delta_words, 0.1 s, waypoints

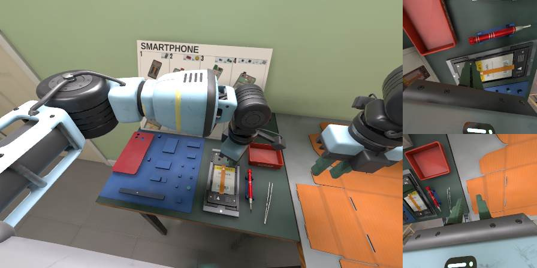R 283 323 173, 0 100 1, 99 0 -17, 30. L 97 410 251, 0 100 0, -60 0 -80, 3. Base. Head 9 49. Camera 441, 0 75 66, 100 0 0

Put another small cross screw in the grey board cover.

R left 1 away 1 L down 1 tipaway 0 open 10 B500500500 E504497
